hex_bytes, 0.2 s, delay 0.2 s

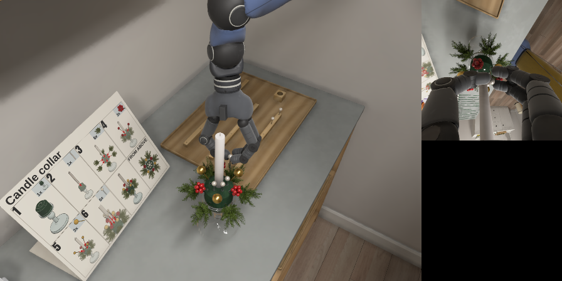R 48 655 554, 7 94 -35, 94 -17 -28, 2, tips 0 -14 159, 15 9 159, -15 13 161. Base. Camera 898, 0 73 68, 100 0 0

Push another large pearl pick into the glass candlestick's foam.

7F87FD801800800800FFF800800800800800800800800800800800800
